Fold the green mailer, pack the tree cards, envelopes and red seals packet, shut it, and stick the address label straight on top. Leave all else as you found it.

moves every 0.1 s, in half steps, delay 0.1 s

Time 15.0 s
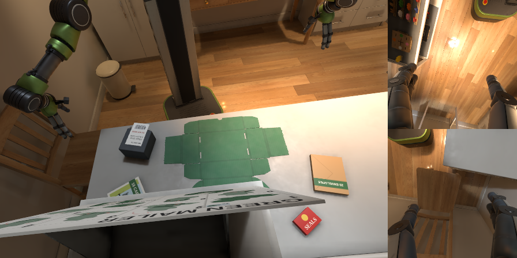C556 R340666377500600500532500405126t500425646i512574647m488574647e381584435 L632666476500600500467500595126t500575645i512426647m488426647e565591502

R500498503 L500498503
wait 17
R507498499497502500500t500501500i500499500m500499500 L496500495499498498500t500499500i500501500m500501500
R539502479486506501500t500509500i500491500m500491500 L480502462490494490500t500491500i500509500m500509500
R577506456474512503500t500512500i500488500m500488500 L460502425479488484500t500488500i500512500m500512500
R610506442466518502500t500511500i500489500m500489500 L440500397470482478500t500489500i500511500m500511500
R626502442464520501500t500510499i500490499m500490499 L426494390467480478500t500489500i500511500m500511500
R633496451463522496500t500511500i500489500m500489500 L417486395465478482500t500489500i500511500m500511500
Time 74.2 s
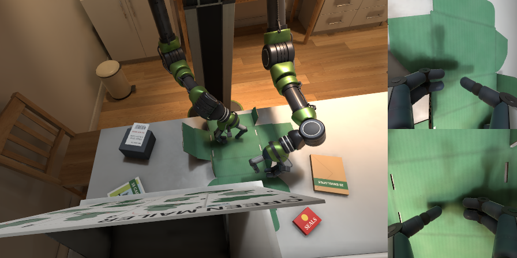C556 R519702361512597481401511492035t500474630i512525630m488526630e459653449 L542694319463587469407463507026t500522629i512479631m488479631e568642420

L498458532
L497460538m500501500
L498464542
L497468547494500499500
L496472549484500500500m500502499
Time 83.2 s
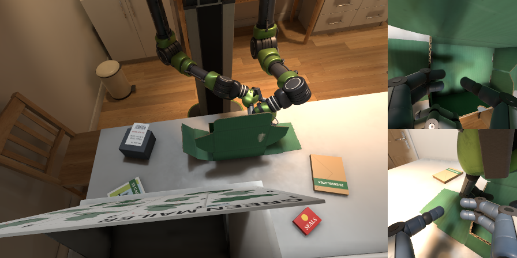C556 R558683372554537425419498441026t500478629i512521630m488520630e453656465 L540687357470593478405470500025t500522629i512481630m488479630e563654454

R501494507t500489500i500510500m500514501 Li500496503
R500482513i500509500m500515500 Li500495503
R498470517t500496500m500513500 Lm500498501
R477466526507502499500m500507500
R441470538517506502500m500499500 L499512506503500503500
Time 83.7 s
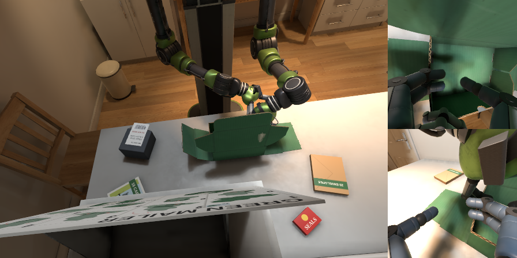C556 R558679374554538425419500441049t500467629i512531631m488536631e452656466 L540687357470593478405470500024t500522629i512480630m488481630e563654454

R404478547526512507500m500496500 Lm500497502
R385480549532514508500 Li500494503
R377482543535514508500
R373486534537514504500
R370490523537512501500m500499500 Lm500497501
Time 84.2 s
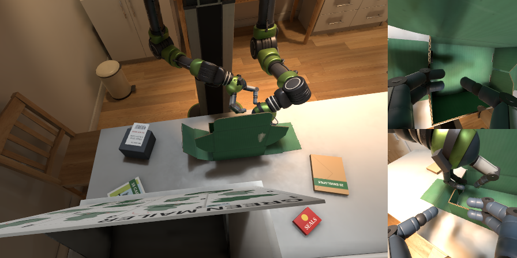C556 R535675383546556432414508449048t500467629i512532631m488533631e441654480 L540686357470593479405470500025t500522629i512480631m488480631e563654454

R370492518539512497500
R369494513539510497500
R369494510540510496500
R368496509539510497500 Li500494503
R369496503536510497500
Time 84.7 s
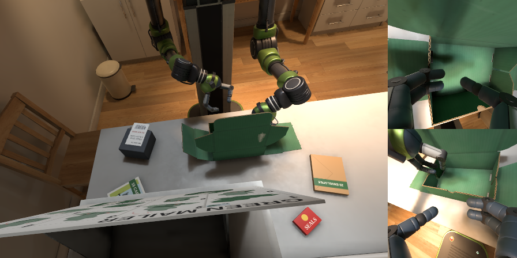C556 R507674386544572447412524460047t500467629i512532631m488532631e445652491 L540686357470593479405470500026t500522629i512480631m488479631e563654454

R368498496530510496500
R368500486525508495500
R369502478520506496500
R369502472519506498500
R368502470516506497500 Lm500499501
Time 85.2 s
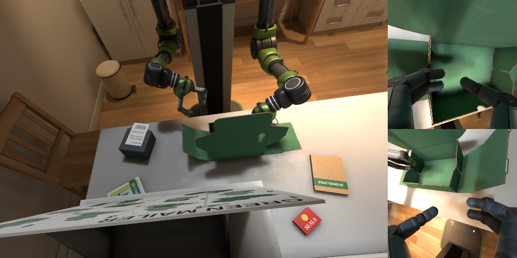C556 R480674384544580458411533469047t500467629i512532631m488532631e455654485 L540686357470593478405470500026t500522629i512479631m488479631e563654454

R368502470516506497500
R376506464516506497500
R394510452515506496500
R425520432515506496500
R461530408516502497500
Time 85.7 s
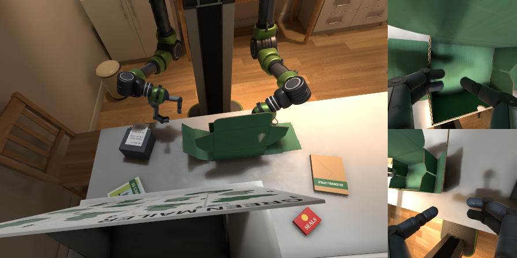C556 R456676375545582465411539477047t500467629i512532631m488532631e451656467 L540686357470593478405470500026t500522629i512479631m488479631e563654454

R490538389517498499500
R508540380517496499500
R513534399514498499500 Lm500499501
R511520437
hold
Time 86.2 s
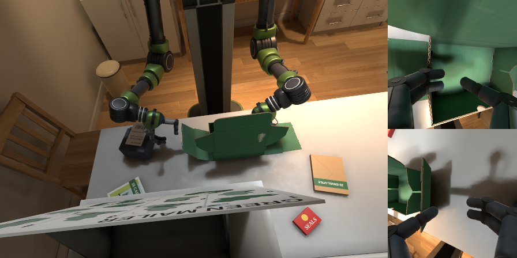C556 R456684354547585476412543481047t500467629i512532631m488532631e443653445 L540686357470593479405470500026t500522629i512479631m488479631e563654454

hold
Li500494502
Lm500499501
R503502500499498498500
R511514501495496491500
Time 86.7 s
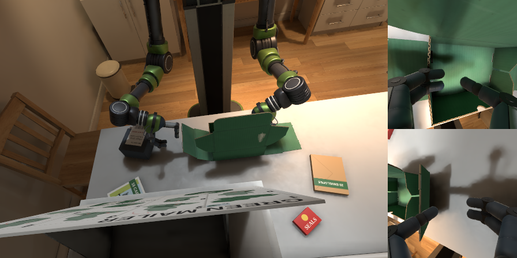C556 R456684354547585476412543481047t500467629i512532631m488532631e443653445 L540686357470593478405470500026t500522629i512479631m488479631e563654454

R526526500492494483500
R544520500492494483500
R560506498491496489500 Li500496502
R570490497492498496500
R574486496492500499500 Li500497503
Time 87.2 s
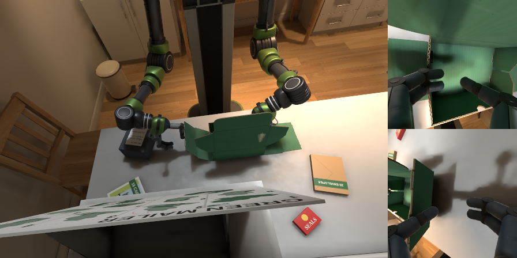C556 R465686353555579473417549475047t500467629i512532631m488532631e445653446 L540686357470593478405470500026t500522629i512478631m488479631e563654454

R576484498
R573486498492502499500
R573484498492500499500
R572486496489500499500 L498514504i500497502
R573486495489500499500
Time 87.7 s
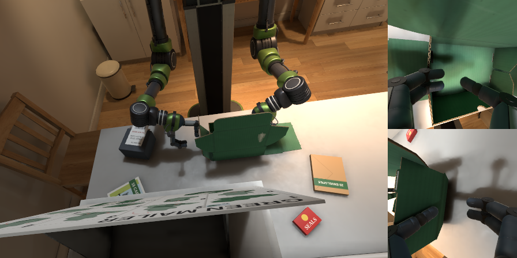C556 R479683352555578469417548473047t500467629i512532631m488532631e448654449 L540686357470593478405470500026t500522629i512479631m488479631e563654454

R573488495487500500500t500499501
R574490496487500500500t500499501
R574496499486500499500 Lm500499502
R572506506486500499500
R566516511487500497500
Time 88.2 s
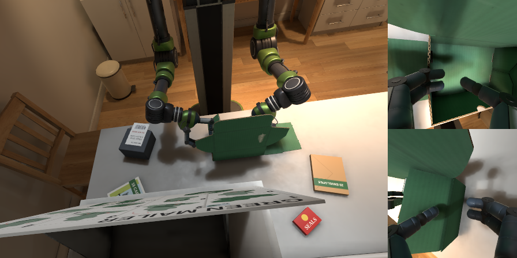C556 R495682351555574462417546468046t500469629i512532631m488532631e451655453 L540686357471593478405470500025t500522629i512479631m488480631e563654454

R546518512492500499500t500497501 Lm500498501
R525512508
Rt500497501
hold
Rt500498501 Lm500497501
hold
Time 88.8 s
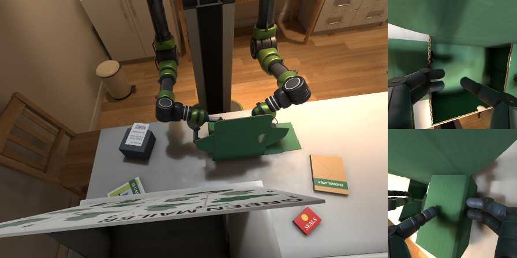C556 R501683353556572459417545467048t500466630i512532631m488532631e452655456 L540686357471593478405470500025t500522629i512479631m488480631e563654454

R503508497497504505500t500505500i500495500m500495500 Lm500497500
R504520492493510516500
R501530486490516526500i500495500m500495500
R500534484490520532500t500506499i500501500m500501500 Lm500499501
R499534483490522532500i500501500m500501500
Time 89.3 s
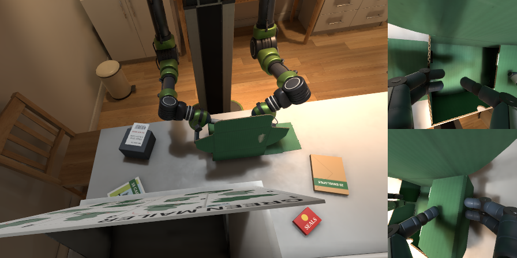C556 R501687351544576452410534471040t500470630i512527630m488528631e452655458 L540686357470593478405470500026t500522629i512479631m488478630e563654454

R497532484488524533500t500504498i500498499m500497499
R495530484487524531500i500496499
R493528485487524531500t500502499m500496499
R493526488487520526500t500502500i500497500m500497500
R492524493488516520500m500498500
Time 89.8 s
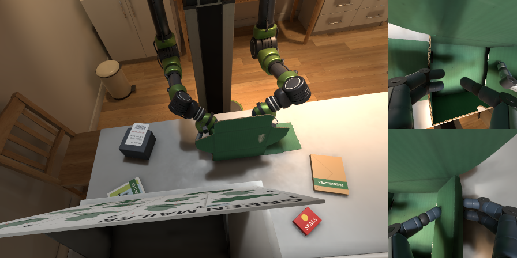C556 R499694347518578440402511485034t500474628i512525630m488525630e452655462 L540686357470593478405470500025t500522629i512479631m488479630e563654454

R492520496492510512500t500503500i500498500m500498500
R492512499t500504499i500497499m500497499
R492506499t500504499i500497499m500497499
Rt500504499i500496499m500497499
R497502500t500505499m500497500
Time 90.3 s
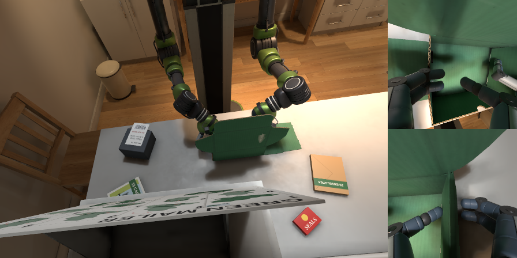C556 R498696346511577437401505489027t500477628i512521629m488521629e452656463 L540686357470593478405470500025t500522629i512479631m488479630e563654454

R497502500t500505499i500496500m500496500 Li500496502m500498502
R496502498t500506498m500496499
Rt500506498i500496499m500496499
R496502498498500501500t500507497i500496499m500496499 Lm500498502
R496502498500502503500t500508497i500496499m500496499
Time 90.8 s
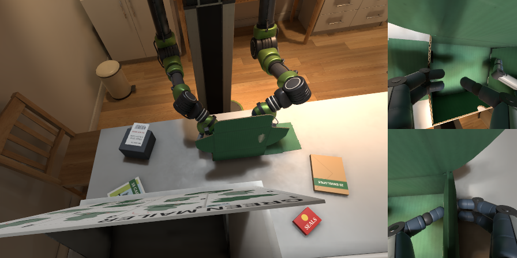C556 R498697346511577437401505489020t500480627i512517628m488516628e452656463 L540686357470593478405470500025t500522629i512479631m488480631e563654454

R496502501498504504500t500508497i500496499
Rt500508497i500496499m500496499
R498502501498504504500t500508497i500496499m500496499 Lm500497502
R497502500499504506500t500509497i500495499m500495499
R498504501501506507500t500509496
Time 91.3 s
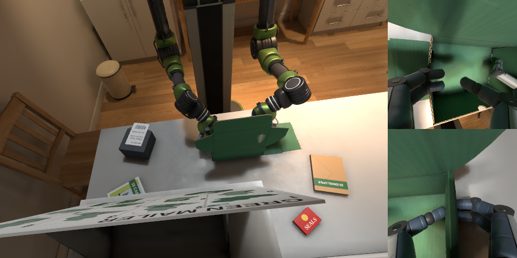C556 R497697346507576436400502491014t500483627i512514628m488514628e452656463 L540686357470593479405470500025t500522629i512479631m488480631e563654454

R497504500501506507500t500510496i500494498m500494498
Rt500510495i500493497m500493497 Lm500496502
Rt500510495
R498504501t500511495i500493497m500492497 Li500497502
Ri500492497
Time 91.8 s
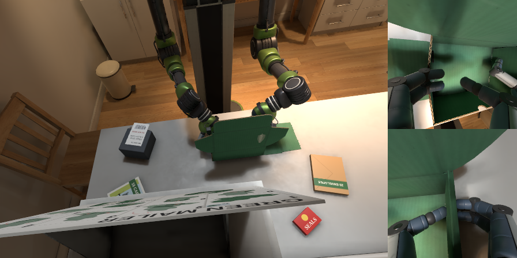C556 R497697346503577436400499494011t500485627i512513628m488513628e452656463 L540686357470593479405470500026t500522629i512479631m488480631e563654454

Rt500511494
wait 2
R498510501t500509495i500494497m500493497 Li500498501
R498514501t500508497i500495498m500495498
R498520501t500506497i500496498
R498526501t500506498i500496499m500496499
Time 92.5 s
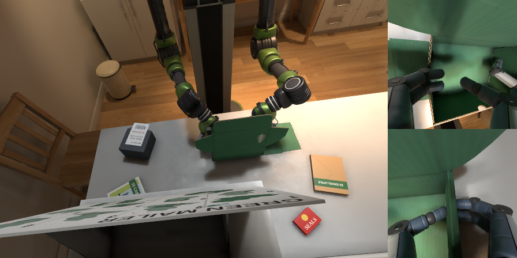C556 R497697346503576435400499495011t500485627i512513628m488513628e452655463 L540686357470593479405470500026t500522629i512479631m488479631e563654453

R498530501t500505499i500497499
R498534501m500497500 Lm500496501
R498536501i500498500
R498540501t500503499
R498542501m500497499 Li500499501m500497502
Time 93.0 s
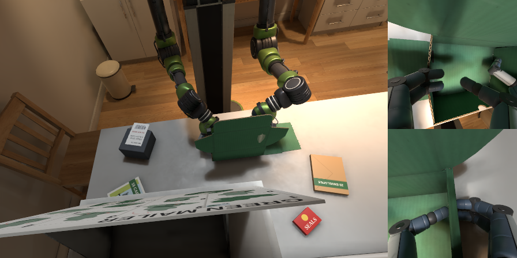C556 R497699346501578437400498496009t500487626i512513629m488513629e453655462 L540686357470593479405470500026t500522629i512478631m488478630e564654453

R497544500
Rt500501500
Rt500502500i500496499m500495499
Li500500501m500498502
hold
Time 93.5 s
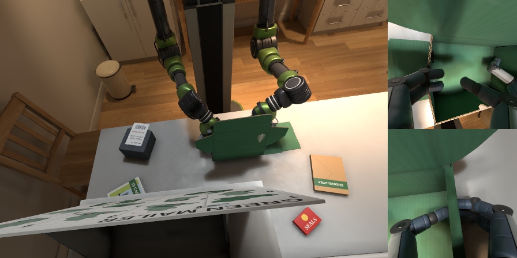C556 R497699346500579439400497497007t500489626i512513629m488513630e453655461 L540686358470593479405470500026t500522629i512479631m488479630e563654453

Rt500502499i500496499
hold
Li500499500
R500538500t500501500m500496499 Lm500497503
R500540500i500497500m500497499 Li500498500
R500542500t500500501
R498544501i500498500
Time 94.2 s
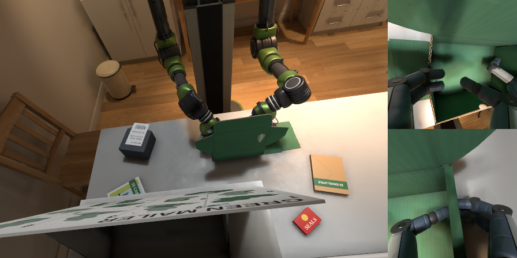C556 R497700346499580439400497497008t500488627i512513630m488514630e453655461 L540686358470593479405469500025t500522629i512479630m488480631e563654454

Rm500497499
Rt500499500
hold
hold
R500532503t500504498i500493497m500493497 Li500498502
R500528503t500510494i500489495m500488495 Lm500496502
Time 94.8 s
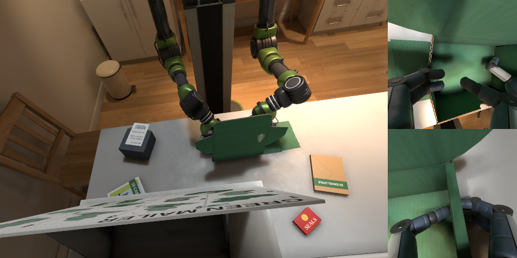C556 R497701346498579439400496498010t500488627i512514630m488515630e453655461 L540687358470593479405469500025t500522629i512479630m488480631e563654454

R500524503t500513490i500485492m500485492
Rt500511492i500486492
Rt500511492i500485492m500484492 Lm500496501
R499502498500500500500 L497502497500500500500
Lm500497501
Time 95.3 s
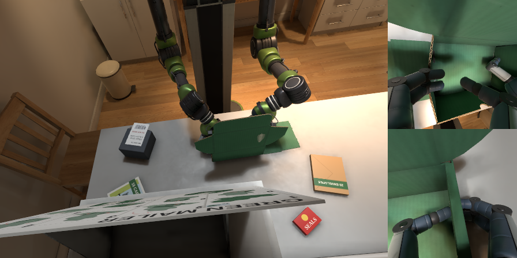C556 R497701346497579439400496498005t500492625i512513630m488514630e453655461 L540686358470593479405469499026t500522629i512479630m488479631e563654454

R500502497
Rt500509494
Ri500487493 Lm500501500
Li500499501
R504510505492492491500 L501510504503502503500m500501499
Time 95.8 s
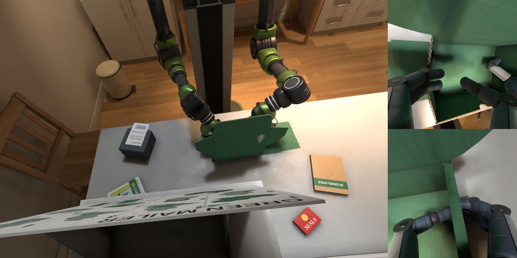C556 R496701345495580440400494500003t500492624i512512630m488513630e453655460 L540686357471593478405470499027t500522629i512479631m488477632e563654454

R505520506486486486500 L501516504502502506500m500502499
R505522509485484484500 L502520506
Ri500486492
hold
Li500496502
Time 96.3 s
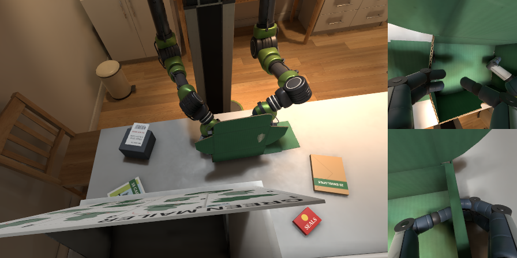C556 R497700345498578438400496497003t500494624i512514631m488514630e453655461 L541687358470593478405469500024t500522629i512481630m488480630e564654454

L496516501504500505500
R502524509 Li500495503
R502526509 Li500494503
hold
hold
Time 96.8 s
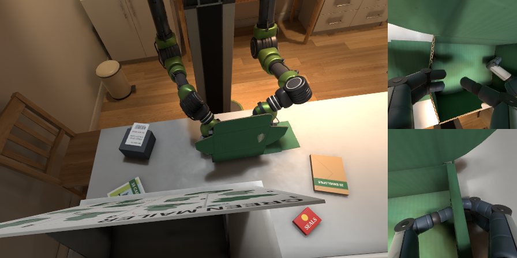C556 R497700345498578438400494496003t500494624i512514631m488514630e453655461 L541687358470593479405469500024t500522629i512481630m488480630e564654454

Li500494504m500498502
Li500493504
R502528509491492486500t500505497i500487494m500487494
R501528507491494489500t500503498i500489494m500489495 Lm500498501
R499528506490494490500t500502499i500490495m500490496 Li500493504
R501528504491494492500t500501500i500491496 Lm500498501
R501530504m500491497
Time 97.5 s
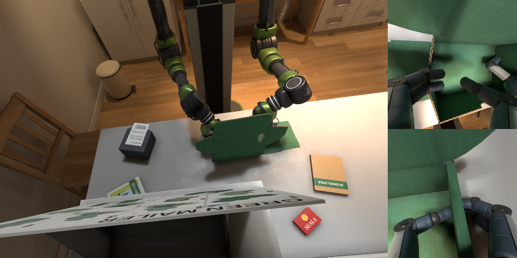C556 R497701345496578437400494498004t500493625i512513631m488514630e453655461 L540686358470593479405469500025t500522629i512480630m488479631e564654454

R501532504t500501500i500493497m500492497
R501532504
R501534504
R501536504
R501538504t500500501
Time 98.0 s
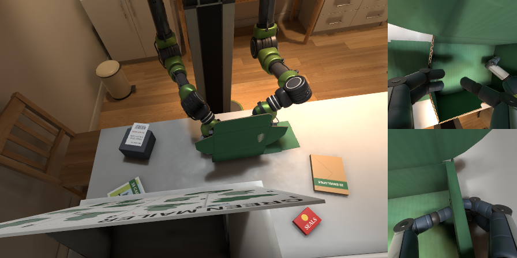C556 R497701345496577437400493499004t500492625i512514630m488514630e453655461 L540686358470593479405469500026t500522629i512479631m488479631e564654454

R501538504m500492497
Ri500493497
Lm500499500
Rt500501499
hold
Li500494503
R501534504i500495499m500495499
R501530504494490492500t500500501i500499500m500498500
R501524504495492494500t500499500i500501500m500501500 Lm500500501
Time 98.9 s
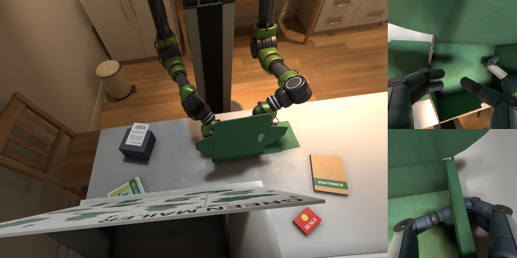C556 R497701345495577436400493499005t500492626i512514631m488515629e453655461 L540686358470593479405469500026t500522629i512479631m488479631e564654454

R501520504t500497500i500502499m500502500
R500514503495494494500t500496500i500503500m500503501 L497512500
R500508503495496494500t500492501i500504500m500505501 L497494500
R500504503t500484503i500514500m500515502 L501474502
R498498501495498497500t500476509i500520507m500527510 L514456504i500496502
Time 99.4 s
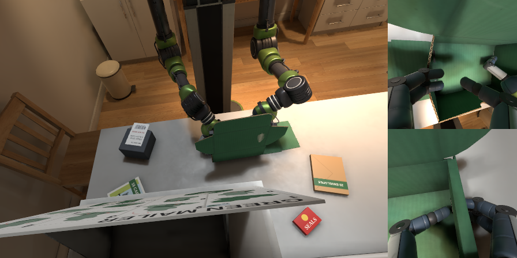C556 R497702345497577437400494498021t500483627i512521631m488520629e453656462 L540685358469593480405468500028t500522629i512475633m488478631e564654454

R498492504497496497500t500480510i500518509m500528513 L533444509503498503500i500501499m500500499
R497480513510492497500t500486508m500525512 L558446517503496503500i500504497
R496476524526490497500t500490506m500521508 L576458521504496502500i500504497
R494476531537494504500t500495503m500518505 L588482519507496499500i500503498
R495480532540500511500t500498501m500500501 L592508515512498496500
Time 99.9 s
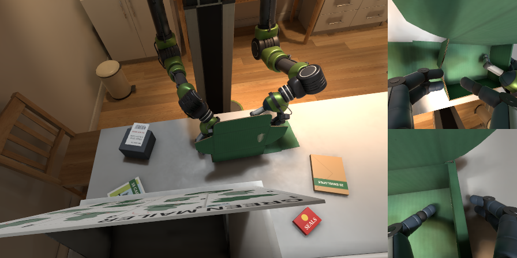C556 R497698348500583445400495493069t500460639i512539640m488553644e453655460 L552676361468593481406467497026t500522629i512478631m488479631e566654452

R498488535543502514500m500488497 L594534514515498493500i500501500
R501492533539502510500m500485496 L595552513517498489500
R502494524528500506500 L594560511517498489500
L593562510517500486500
R499498506506500501500m500498499 L591562511516500487500
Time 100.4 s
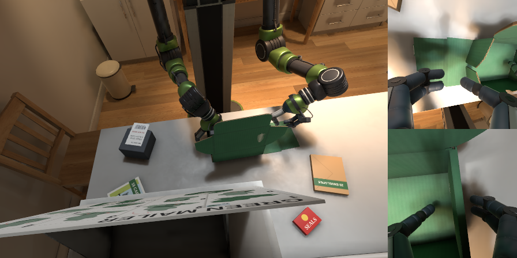C556 R497696354493594466401490492063t500460639i512539640m488540640e456654453 L572686363473596491404473492026t500522629i512479631m488479631e571653448

L583556510514498489500
Rm500499500 L556538509509498492500
hold
L507504502
L500500503
